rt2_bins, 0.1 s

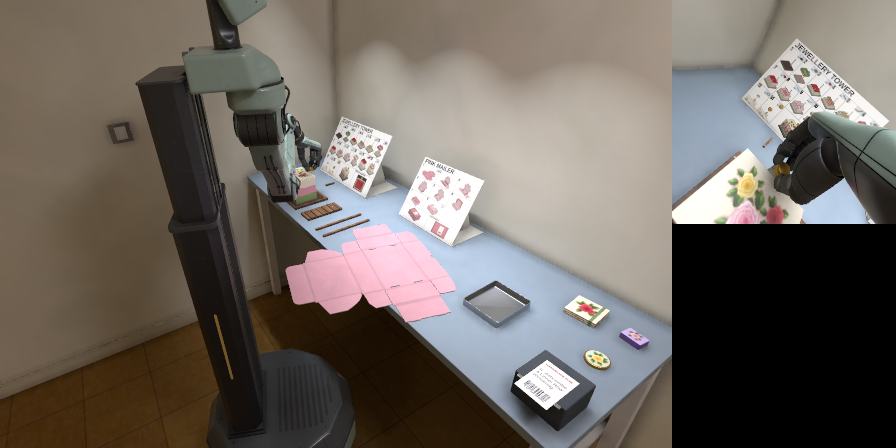R 235 663 145, 0 0 -100, 81 59 0, 13, tips 15 40 148, 31 69 149, 7 73 149, -13 51 67. Base. Camera 137 -1033 824, 10 86 -50, 99 -15 -5

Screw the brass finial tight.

0 128 128 128 128 128 128 255 125 120 130 129 132 129 128 132 130 128 128 128 128 128 128
